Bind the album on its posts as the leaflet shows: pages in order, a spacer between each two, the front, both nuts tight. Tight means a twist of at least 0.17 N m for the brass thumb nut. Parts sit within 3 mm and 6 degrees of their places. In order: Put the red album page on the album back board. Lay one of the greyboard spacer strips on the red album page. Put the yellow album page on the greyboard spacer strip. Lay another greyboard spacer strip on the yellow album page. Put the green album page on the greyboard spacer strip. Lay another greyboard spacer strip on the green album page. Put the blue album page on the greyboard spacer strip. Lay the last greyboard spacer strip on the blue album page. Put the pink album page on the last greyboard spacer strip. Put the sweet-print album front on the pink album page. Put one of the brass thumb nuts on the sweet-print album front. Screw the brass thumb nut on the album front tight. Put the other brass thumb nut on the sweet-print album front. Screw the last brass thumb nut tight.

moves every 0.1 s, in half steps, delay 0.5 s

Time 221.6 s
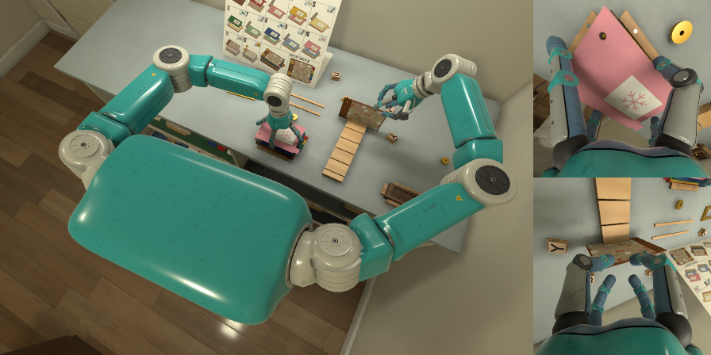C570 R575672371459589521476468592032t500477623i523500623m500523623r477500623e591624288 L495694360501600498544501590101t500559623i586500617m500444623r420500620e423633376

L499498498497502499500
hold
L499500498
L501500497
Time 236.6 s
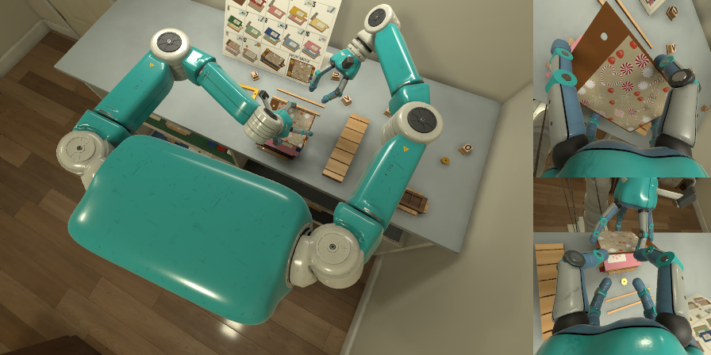C570 R524654371440568457457518589053t500467623i533500623m500533623r468500623e560621322 L498676357525586544538449577104t500561624i582500619m500443623r418500618e427621375

R477550528544432492500 L495542503482500508500
R474552527544430492500 L497524499495500503500
R473552525544432492500 L499510498
R477552523544434492500
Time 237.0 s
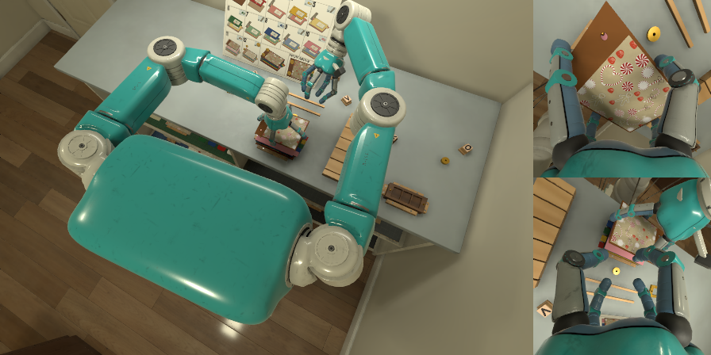C570 R519665378467584458419498559053t500467623i533500623m500533623r467500623e545621328 L495686360506599509544490589104t500561624i582500619m500443623r418500618e422629377

R481560523540438493500
R482566520535446493500
R486558511523466496500
R495542503509486499500e501518497
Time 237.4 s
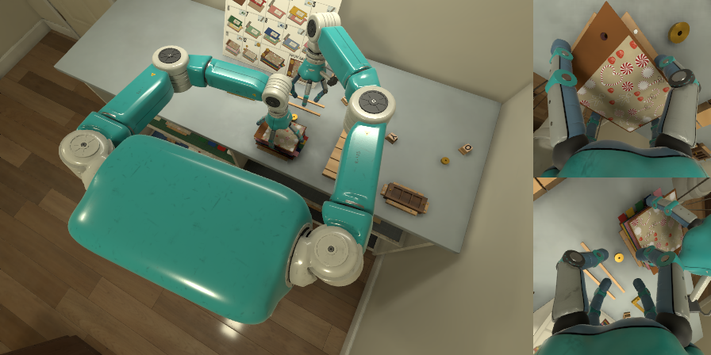C570 R515677385490597476401492509053t500467623i533500623m500533623r467500623e544622329 L494693360501600500544499590104t500561624i582500619m500443623r418500618e423633376

R497524499503496501500
hold
hold
hold
